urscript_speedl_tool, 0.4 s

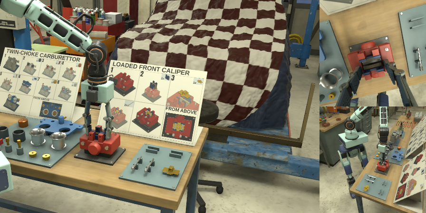R -192 537 1091, 0 100 1, 96 1 -30, 63. Base. Camera 627, 2 37 93, 100 -4 0

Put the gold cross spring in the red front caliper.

speedl(in_tool([0.000, 0.002, -0.052, 0.00, 0.00, -0.10]), a=5)
rq_move(138)
set_base([0.000, 0.000, 0.000])
